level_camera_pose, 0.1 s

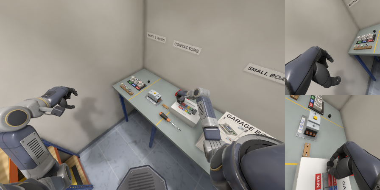R 302 627 504, 0 100 3, -31 -3 95, 8, tips 15 30 124, 15 61 125, 7 44 68, -10 40 59, -21 40 54. L -345 377 308, 0 92 39, 0 39 -92, 32, tips 15 -15 125, 15 -78 126, 7 -44 74, -10 -40 66, -22 -39 59. Base. Camera 724, 0 74 67, 100 0 0
R575657376500600503469497595008t500500500i500500500m500500500r500500500l500500500 L414594327500592539500539408032t500500500i500500500m500500500r500500500l500500500 B500500500

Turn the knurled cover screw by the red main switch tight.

R575657376502600503502497600000t502520494i503481493m500500498r500501498l500501498 L414594327500592539500539408031l501500500
